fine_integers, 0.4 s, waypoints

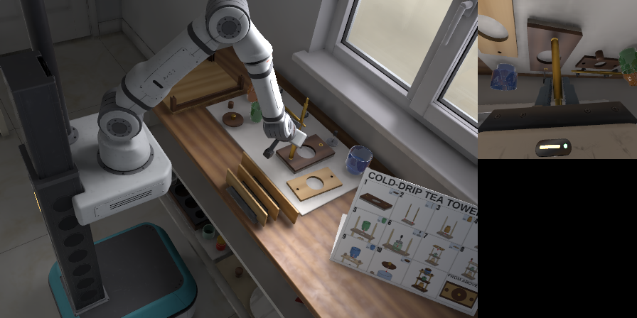R 594 -152 893, 67 24 -70, -34 94 0, 20. Base. Camera -242 -906 1884, 44 54 -71, 84 -53 11
59396,-15189,89266,-4101,23174,1693,2003,0,0,0

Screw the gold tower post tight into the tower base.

59423,-15182,89202,-4094,23285,1692,3750,8,-2,-2
